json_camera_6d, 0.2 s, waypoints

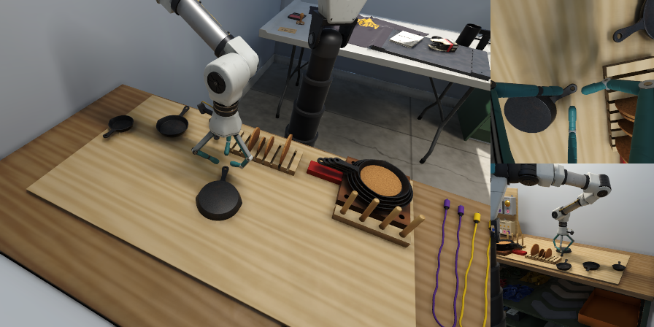R -61 6 759, -7 67 74, 91 -26 32, 38, tips 0 -25 167, 22 12 167, -22 13 167. Base. Camera 596, 6 -68 -73
{"arm": {"position": [-0.061, 0.006, 0.759], "rotation": [-0.407, -0.692, 0.597, 0.911, -0.260, 0.319], "gripper": 0.038, "thumb": [0.000, -0.025, 0.167], "index": [0.022, 0.012, 0.167], "middle": [-0.022, 0.013, 0.167]}, "base": [0.000, 0.000, 0.000]}

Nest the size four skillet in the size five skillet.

{"arm": {"position": [-0.061, 0.017, 0.771], "rotation": [-0.407, -0.686, 0.603, 0.911, -0.261, 0.318], "gripper": 0.038, "thumb": [0.000, -0.025, 0.167], "index": [0.022, 0.012, 0.168], "middle": [-0.022, 0.013, 0.167]}, "base": [0.000, 0.000, 0.000]}
